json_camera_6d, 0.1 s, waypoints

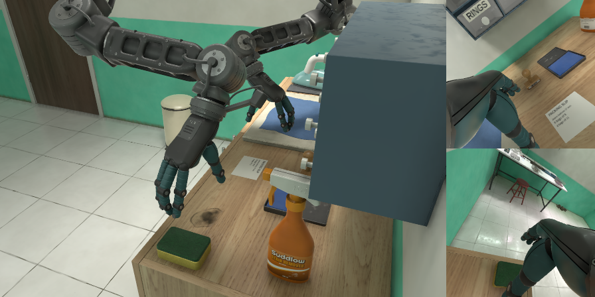R -44 80 631, 9 86 50, -68 42 -60, 96, tips 15 -12 123, 21 105 124, 4 106 125, -13 107 122. L 125 -73 992, 0 88 48, -85 -25 46, 96, tips 15 12 123, 21 -106 124, 4 -106 125, -13 -107 122. Camera 550, -2 -86 -51
{"right": {"position": [-0.044, 0.080, 0.631], "rotation": [0.730, 0.285, -0.621, -0.677, 0.423, -0.602], "gripper": 0.096, "thumb": [0.015, -0.012, 0.123], "index": [0.021, 0.105, 0.124], "middle": [0.004, 0.106, 0.125], "ring": [-0.013, 0.107, 0.122]}, "left": {"position": [0.125, -0.073, 0.992], "rotation": [-0.523, 0.405, -0.750, -0.853, -0.250, 0.459], "gripper": 0.096, "thumb": [0.015, 0.012, 0.123], "index": [0.021, -0.106, 0.124], "middle": [0.004, -0.106, 0.125], "ring": [-0.013, -0.107, 0.122]}}

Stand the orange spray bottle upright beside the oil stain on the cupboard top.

{"right": {"position": [-0.031, 0.085, 0.635], "rotation": [0.743, 0.155, -0.652, -0.640, 0.451, -0.622], "gripper": 0.093, "thumb": [0.015, -0.007, 0.124], "index": [0.021, 0.099, 0.125], "middle": [0.004, 0.101, 0.125], "ring": [-0.013, 0.102, 0.122]}, "left": {"position": [0.124, -0.073, 0.992], "rotation": [-0.523, 0.404, -0.750, -0.852, -0.250, 0.459], "gripper": 0.096, "thumb": [0.015, 0.012, 0.123], "index": [0.021, -0.106, 0.124], "middle": [0.004, -0.106, 0.125], "ring": [-0.013, -0.107, 0.122]}}
